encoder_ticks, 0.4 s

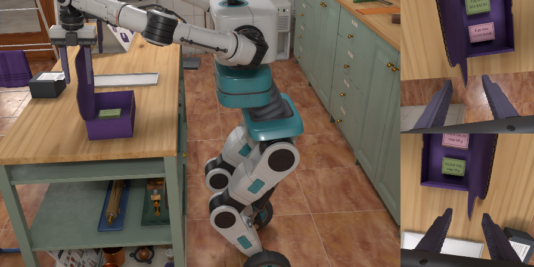R joints 114 5 -100 45 -70 98 -51, 588 -72 239, 7 1 -100, 100 1 7, 56. L joints 116 26 -102 60 -72 98 -56, 583 214 239, 7 0 -100, -100 -2 -7, 56. Torso joints 283. Base. Camera 254 1517 762, -3 -87 -50, -100 6 -4
3342,2106,916,2562,1248,3166,1469,56,3366,2342,891,2727,1225,3166,1414,56,283,0,0,2048

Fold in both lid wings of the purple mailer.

3331,2097,911,2551,1242,3161,1464,40,3354,2342,890,2724,1224,3159,1411,40,283,0,0,2048
